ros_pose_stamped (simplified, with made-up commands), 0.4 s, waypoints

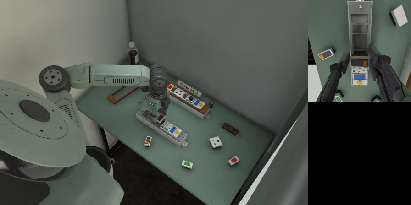R 639 85 96, 0 0 -100, 100 3 0, 41. Base. Camera 94 -374 1130, 45 40 -80, 65 -76 -1
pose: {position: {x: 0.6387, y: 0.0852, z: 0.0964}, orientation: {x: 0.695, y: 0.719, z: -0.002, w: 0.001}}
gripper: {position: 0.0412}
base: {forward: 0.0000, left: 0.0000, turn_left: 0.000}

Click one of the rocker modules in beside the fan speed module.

pose: {position: {x: 0.6392, y: 0.0850, z: 0.0786}, orientation: {x: 0.695, y: 0.719, z: -0.002, w: 0.001}}
gripper: {position: 0.0307}
base: {forward: 0.0000, left: 0.0001, turn_left: 0.000}
